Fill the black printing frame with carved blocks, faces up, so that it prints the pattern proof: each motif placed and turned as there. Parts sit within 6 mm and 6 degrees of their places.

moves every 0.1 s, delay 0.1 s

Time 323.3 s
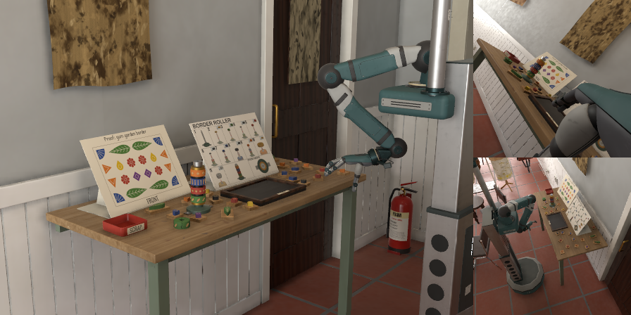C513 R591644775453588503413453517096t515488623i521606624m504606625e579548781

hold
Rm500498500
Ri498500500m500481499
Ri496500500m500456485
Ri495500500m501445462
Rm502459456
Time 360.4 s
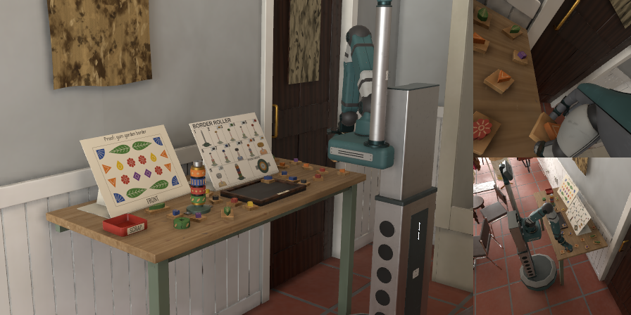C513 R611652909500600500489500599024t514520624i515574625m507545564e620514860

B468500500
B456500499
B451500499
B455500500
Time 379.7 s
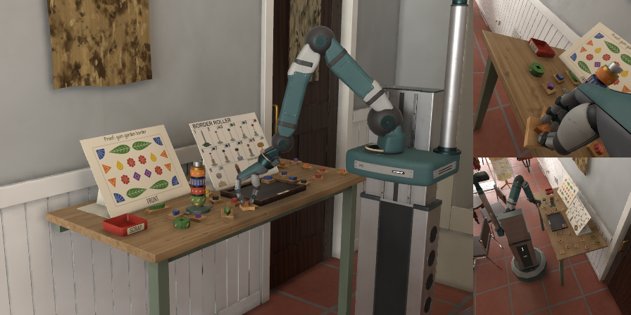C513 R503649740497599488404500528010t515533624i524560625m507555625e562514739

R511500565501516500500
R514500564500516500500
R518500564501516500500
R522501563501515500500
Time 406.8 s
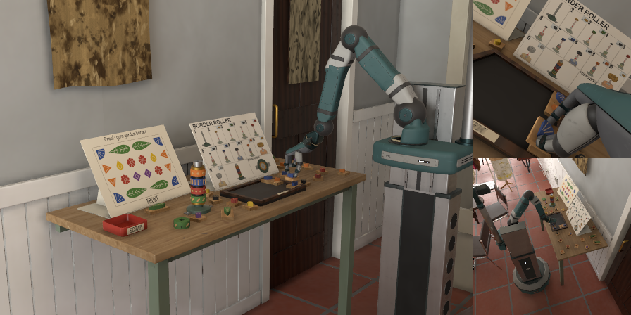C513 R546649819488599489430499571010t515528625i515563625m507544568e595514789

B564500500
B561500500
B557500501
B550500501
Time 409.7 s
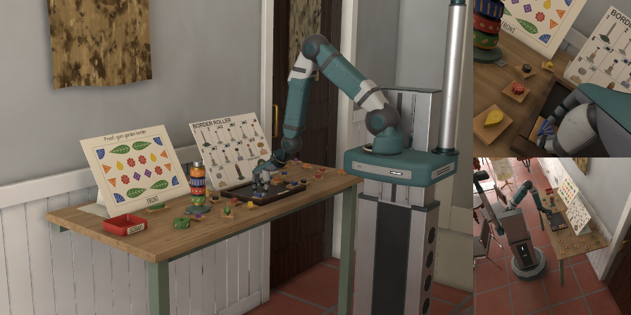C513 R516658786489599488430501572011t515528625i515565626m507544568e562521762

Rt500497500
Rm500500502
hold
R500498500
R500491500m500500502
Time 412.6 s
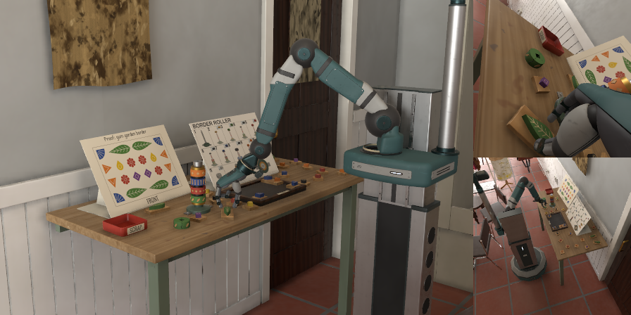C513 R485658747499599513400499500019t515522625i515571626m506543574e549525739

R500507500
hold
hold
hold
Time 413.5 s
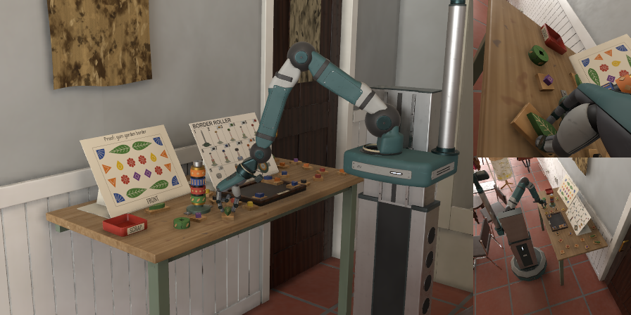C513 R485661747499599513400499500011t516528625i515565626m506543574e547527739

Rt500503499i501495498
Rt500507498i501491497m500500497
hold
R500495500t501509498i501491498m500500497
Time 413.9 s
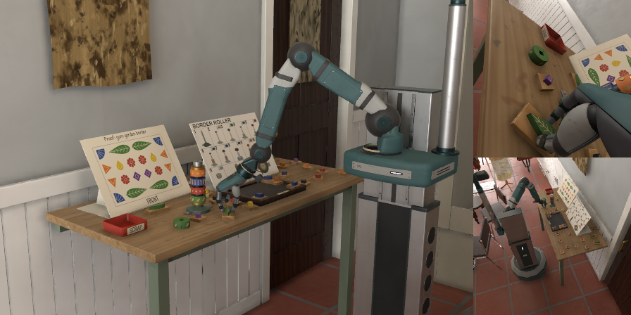C513 R485661747499599513400499500009t515528625i515562626m506544573e547527739

R500486500t501508498m500500497
R503478508500502500500i501492498m500500497
R508472521500505500500
R515476536500509500500m500500497
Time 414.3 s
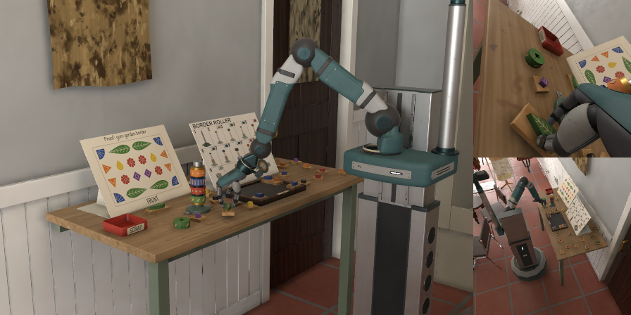C513 R486656748499599513400499501009t515528625i515562626m506544570e551523739

R521486548500512500500
R526495554500513500500
R529499555500514500500m500500497
R533500555500515500500
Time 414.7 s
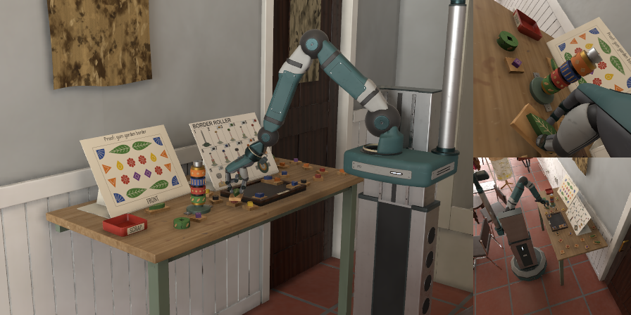C513 R495649766501599512401499517009t515529625i515562626m506544567e559517747

R537500553500515500500
R539500551500515499500
R542500549500515499500
R545500547500515500500
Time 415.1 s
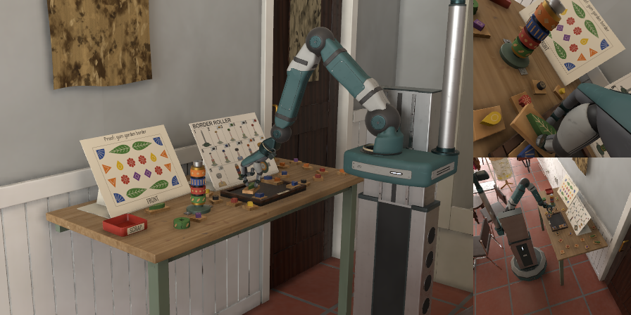C513 R510649788503599510408499539009t515529625i515562626m506544565e566515757

R548501545501515500500
R548501541500515500500
R547500535500514500500
R541500528500511500500
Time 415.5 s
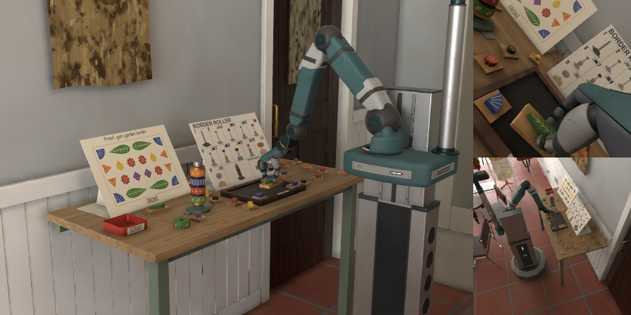C513 R529649806505599509419499559009t515529625i515562626m506544565e574514766

R531500520501508499500
R520501513500505499500
R510501506
R503500502500501500500
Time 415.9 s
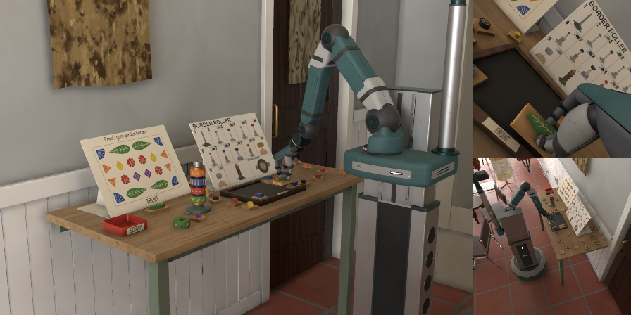C513 R543649814507599508427499569009t515529625i515562626m506544565e580513771

hold
hold
hold
R498505502501500501500
R495511503502500502500
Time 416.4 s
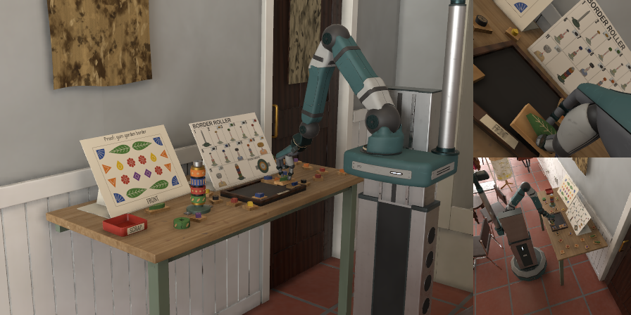C513 R543649815507599508428499569009t515529625i515562626m506544565e580514772

R495513503
R498512501
R500510500501499500500
R501509500
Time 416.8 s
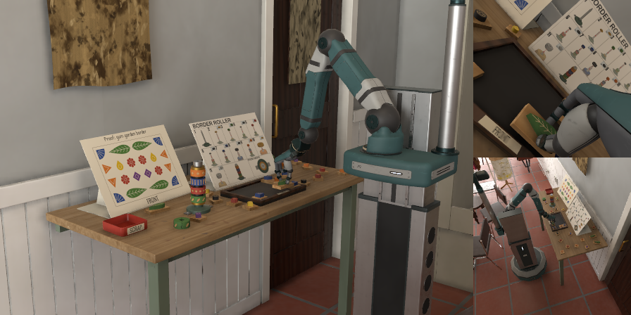C513 R542655816505599510428497569009t515529625i515562626m506544565e577518775

R503507500
R504505500
R503503500500500500500
R502503500
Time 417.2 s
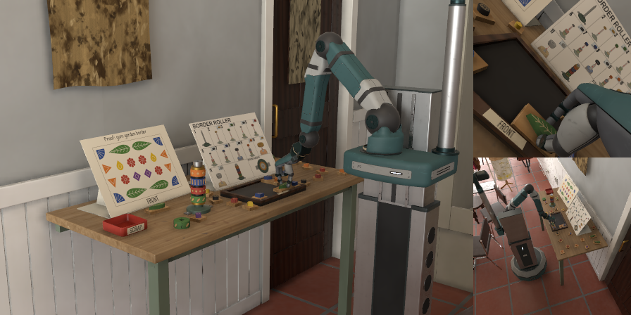C513 R543657816505599511428496569009t515529625i515562626m506544565e576520777

hold
R502501500
hold
hold
R500500500500500500500
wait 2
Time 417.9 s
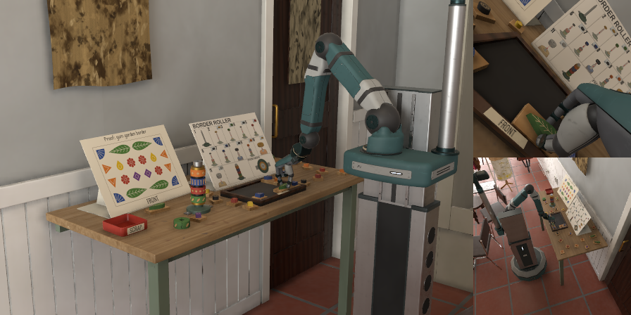C513 R543658816505599511427496569009t516529624i515562626m506544565e576521777

hold
Rt501505499i501495499
Rt500501500i500499500
Rt500498500i500502500
Rt500496500i500504500
Rt500495499i500507499m500500502
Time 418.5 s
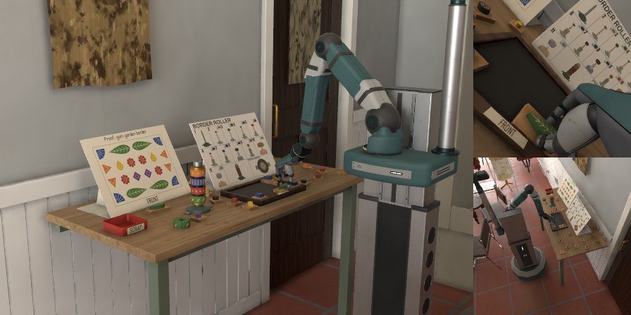C513 R543658816505599511427496569012t516527625i515564626m506544565e576521777

Rt500497500i500505499
Rt499500500i500502499m500500507
Rt500501500
R500496500i500499500m500500503
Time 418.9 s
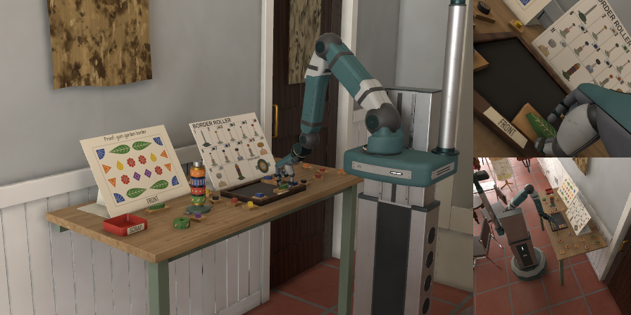C513 R543658816505599511428496569017t515524624i515569625m506544568e576521777

R500488500m500500502
R493482501503495499500m500500502
R476483504508486496500
R459488506513478494500m500500502
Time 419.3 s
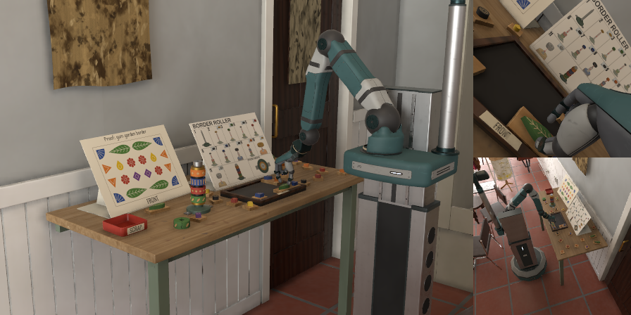C513 R542653816506599513425496567016t515525624i515569625m507543572e577517774

R449495505516474494500
R444499502518473494500
R442500499519472494500
R442501496520473494500
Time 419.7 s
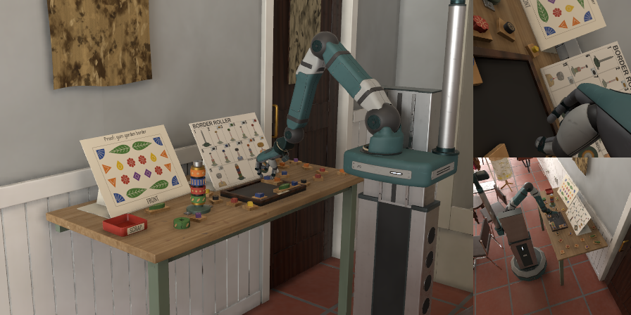C513 R521650820506593537406493534016t515525624i515569625m507543574e570520771

R445502493519475495500
R451501492517479496500
R463501493513485498500
R476501494509490499500
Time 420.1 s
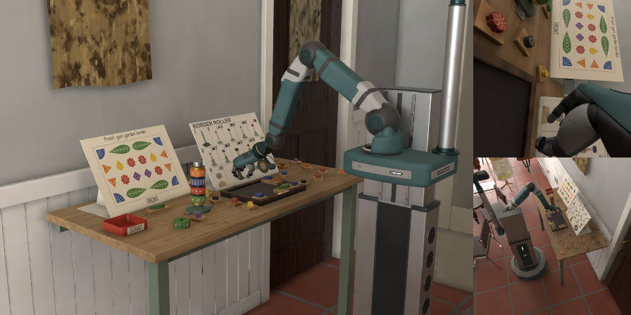C513 R496650819494577564400498493016t515525624i515569625m507543574e558529768

R489501496
hold
hold
hold
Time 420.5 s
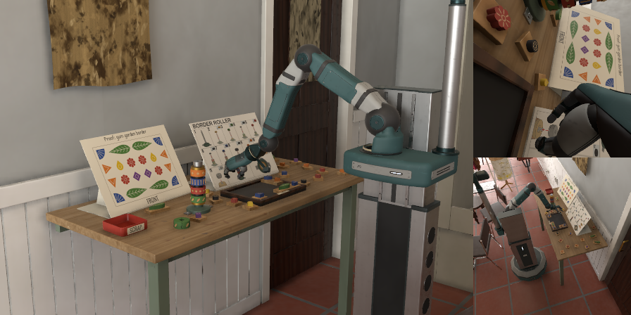C513 R491650818491573568401500487016t515525624i515569625m507543574e557530768

hold
hold
B496500500
B487500500
B476500500
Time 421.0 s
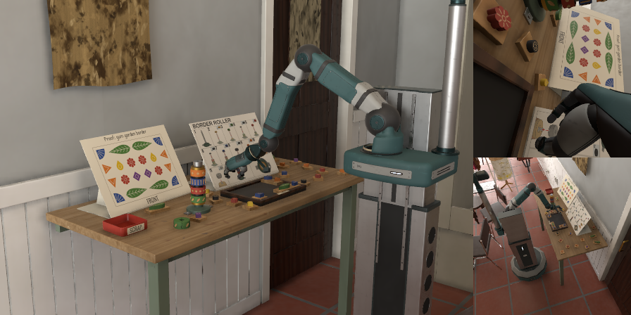C513 R493650820491573568401500487016t515525624i515569625m507543574e558530769

B466500500
B457500500
B449500500
R500499500 B443500500
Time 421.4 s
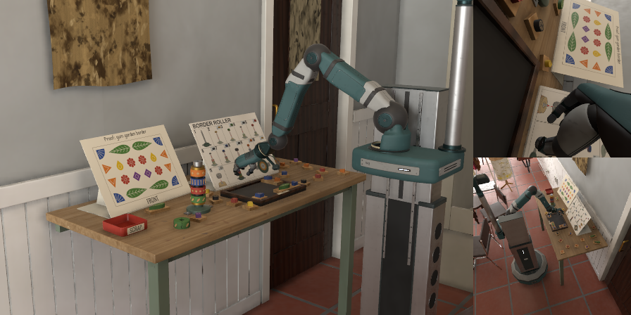C513 R503650831491573568401500487016t515525624i515569625m507543574e566530779

B438500500
B435500500
B434500500
B434500500
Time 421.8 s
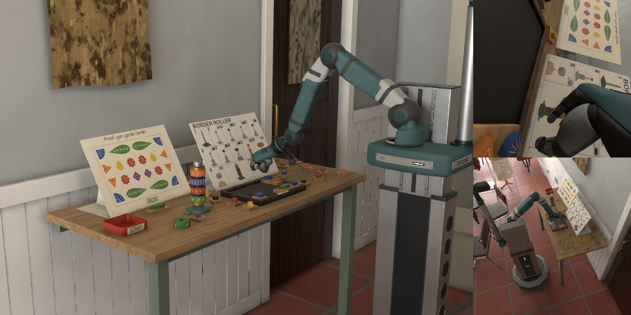C513 R521650852491573567401499487016t515525624i515569625m507543574e584530798

R500500500 B437500500
B441500500
B447500500
B454500500
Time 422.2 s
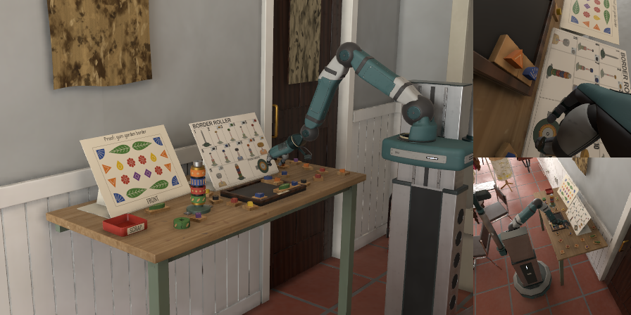C513 R541650874491573567401499487016t515525624i515569625m507543574e606530823

B462500500
B472500500
B483500500
B493500500
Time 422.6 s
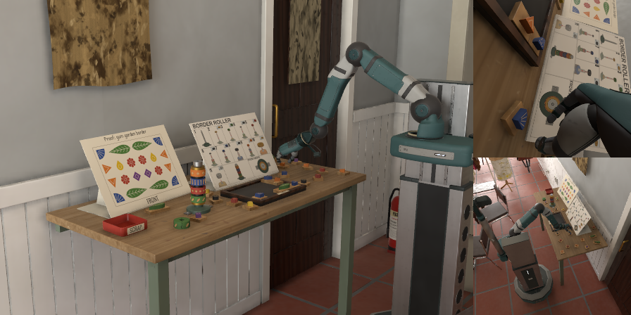C513 R550650884490573567401499487016t515525624i515569625m507543574e615530833

hold
hold
hold
hold
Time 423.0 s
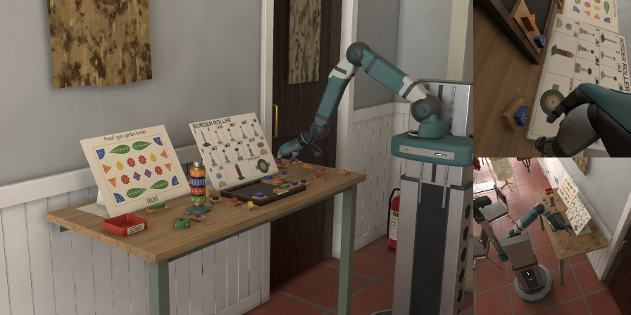C513 R550650884491573567401499487016t515525624i515569625m507543574e615530833

R499505497501499500500t500487500i500513500
R498510493503497500500
R498515492504497501500
R498518493503497501500
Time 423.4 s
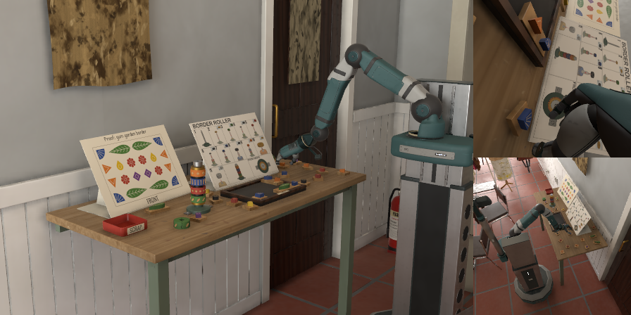C513 R549653882489571569401500484032t515515624i515580625m507543574e614532833

R499517495502498500500
R499514498
R500512499
R500511499
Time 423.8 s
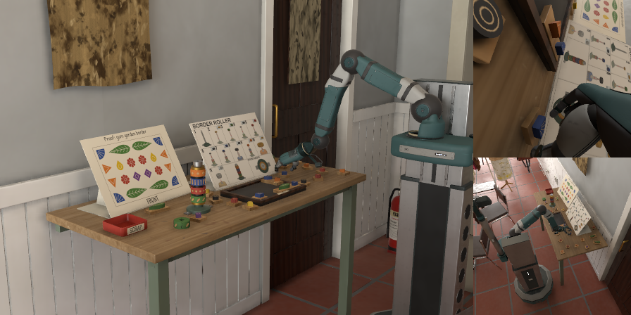C513 R549660881487570571402500482035t515512624i515582625m507543574e610539835

R500509499
R500507499501500500500
R500506500
R499504500
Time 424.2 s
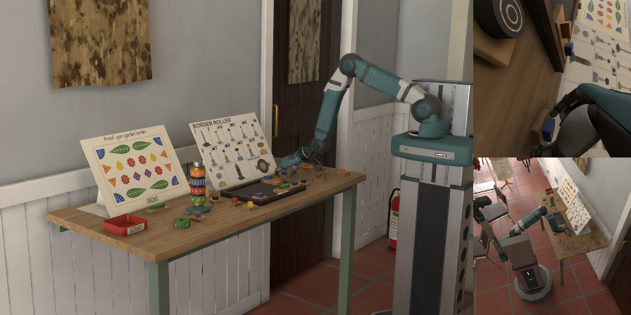C513 R549664881486569571402500481035t515512624i515582625m507543574e608541835

R500502500500500500500
hold
hold
Rt500506500i500495500
hold
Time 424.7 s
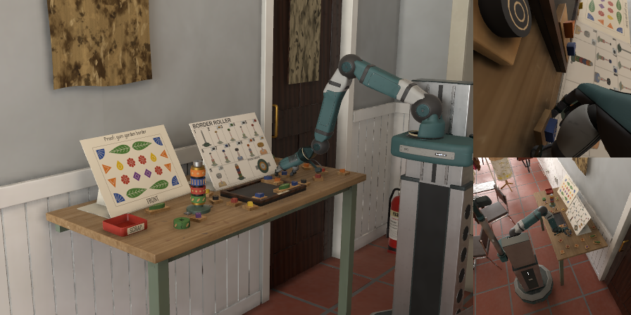C513 R548664881486569571402500481035t515512624i515581625m507543574e608542836

Ri500495500
Rt500504500i500495500
Rt500503500i500495500
Rt500503500i500495500
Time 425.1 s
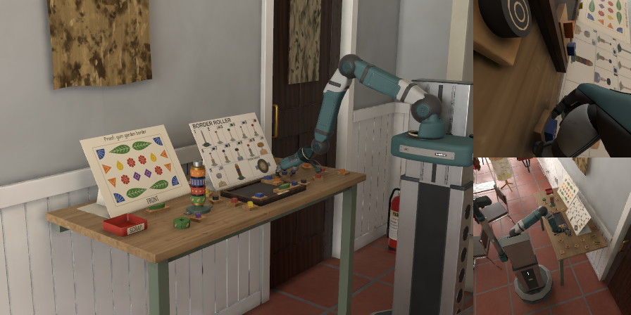C513 R548664881486569571402500481025t515518624i515574625m507543574e608542836

Rt500502500i500498500
Rt500506499i500495499m500500497
R499500500497502500500
R499499501491505499500t500508499i500493499m500500497
R499498502485510498500i501493499m500500497
